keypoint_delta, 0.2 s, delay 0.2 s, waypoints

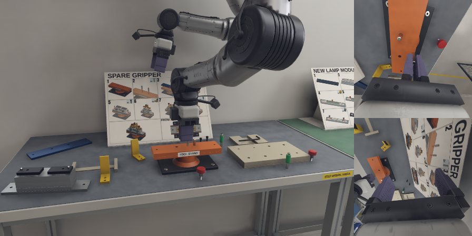R -72 99 1013, -22 97 -4, -21 0 98, 94. L 28 284 767, 0 100 0, 23 0 -97, 7. Base. Camera 392, 0 28 96, 100 0 0

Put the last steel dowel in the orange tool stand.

R500500500500500500500500500 L466509527497501508501501495 B500500500
